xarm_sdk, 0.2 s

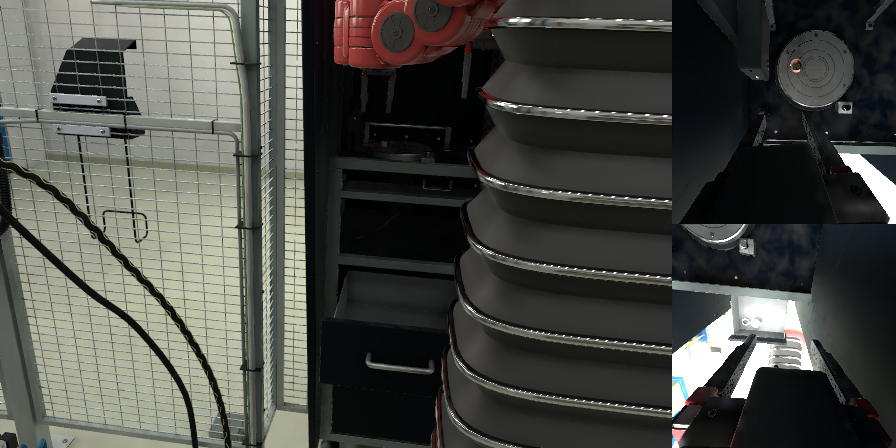R 590 67 645, 0 0 -100, 0 -100 0, 80. L 729 323 582, 35 4 -94, 10 -100 0, 54. Camera -675 241 771, 93 12 -35, 14 -99 4
right.set_servo_cartesian([590.2, 67.4, 645.1, 179.9, 0.0, 0.0])
right.set_gripper_position(850)
left.set_servo_cartesian([728.7, 322.7, 582.4, -179.9, -20.6, 5.6])
left.set_gripper_position(574)

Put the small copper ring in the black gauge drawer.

right.set_servo_cartesian([590.3, 67.6, 645.0, 179.9, 0.0, 0.0])
left.set_servo_cartesian([783.0, 300.0, 547.8, -180.1, -31.7, 11.2])
